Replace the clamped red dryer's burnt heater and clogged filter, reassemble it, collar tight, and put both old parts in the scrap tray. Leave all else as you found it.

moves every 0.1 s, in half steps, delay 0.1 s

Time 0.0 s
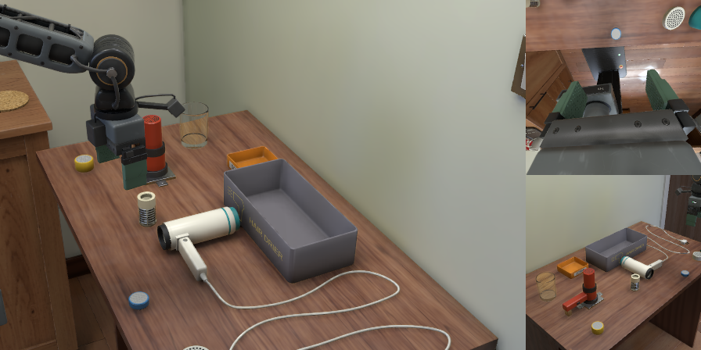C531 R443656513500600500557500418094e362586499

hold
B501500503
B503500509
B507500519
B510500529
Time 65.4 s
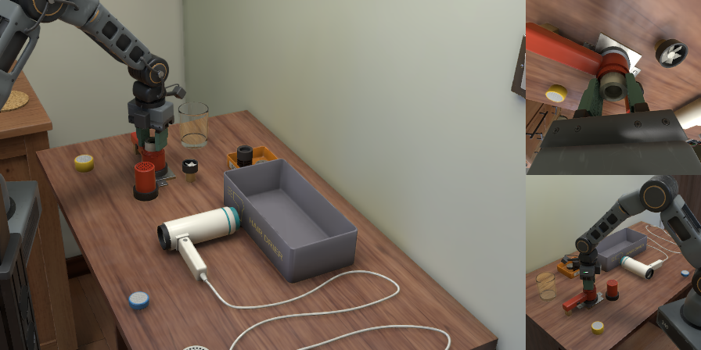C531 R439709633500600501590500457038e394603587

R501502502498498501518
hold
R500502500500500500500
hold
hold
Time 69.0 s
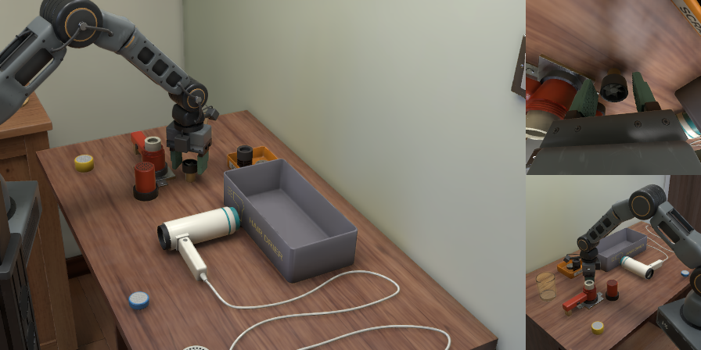C531 R461720626500600500594500467056e409615588

R500500500500500500500
hold
hold
hold
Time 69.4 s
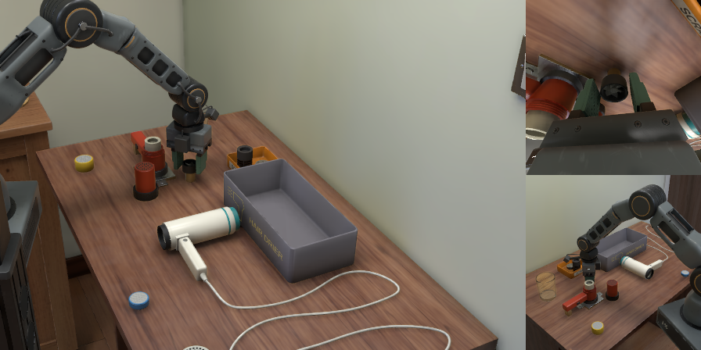C531 R461720626500600500594500467043e410615588

hold
hold
R500500500500500500496
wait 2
R500486500
R500470500
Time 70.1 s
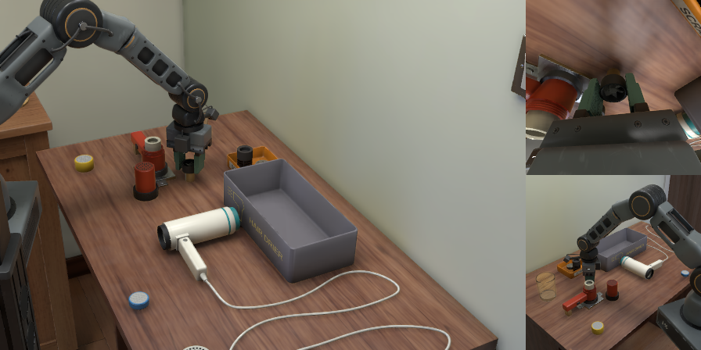C531 R461720626500600500594500467038e410615588

R498444501
R494426502
R481416507500502500500
R464416511500504500500
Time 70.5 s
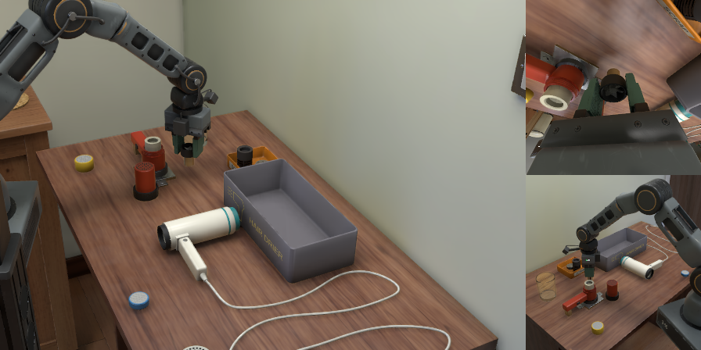C531 R460707626500600500594500467038e406610586

R441428519500506500500
R425446523500508500500
R423468524498510501500
R429484521499508503500
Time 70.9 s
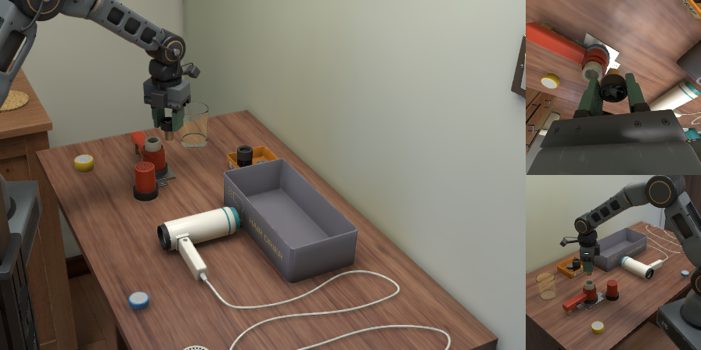C531 R447693631501600500592499462038e394600582

R455506512501504502500
R481518505
R494516502
hold
